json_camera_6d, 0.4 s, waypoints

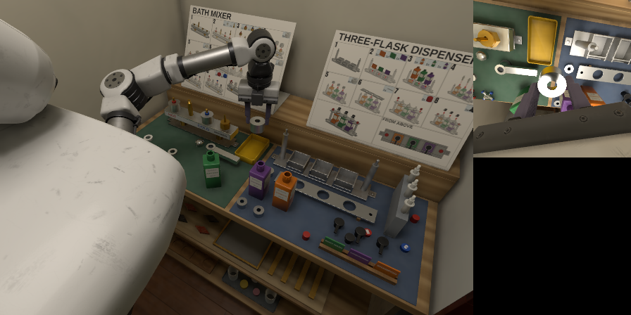R 64 -116 817, 2 72 69, 98 11 -14, 47. Camera 676, -1 -72 -69
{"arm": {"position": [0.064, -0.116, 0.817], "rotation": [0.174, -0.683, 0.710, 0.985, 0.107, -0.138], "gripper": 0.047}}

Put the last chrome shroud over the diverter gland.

{"arm": {"position": [-0.033, -0.180, 0.908], "rotation": [0.173, -0.685, 0.708, 0.985, 0.109, -0.135], "gripper": 0.037}}
